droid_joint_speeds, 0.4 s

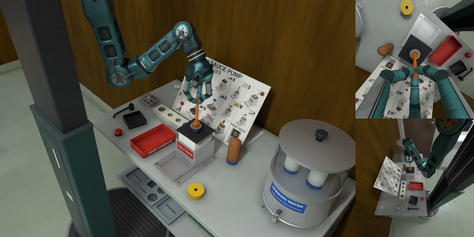R joints 42 2 130 -26 -99 -148, 284 -245 287, 1 1 -100, -7 100 1, 4, tips 0 -10 152, 10 6 152, -9 5 152. Torso joints 839. Base. Camera -382 -836 907, 54 56 -62, 72 -69 1

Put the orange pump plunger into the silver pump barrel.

[0.00, -0.01, -0.02, 0.00, 0.03, 0.01, 0.98, 0.000, 0.000, 0.000, 0.000, 0.000, 0.000, 0.000, 0.000, 0.000, 0.000, 0.000, 0.000, 0.000]
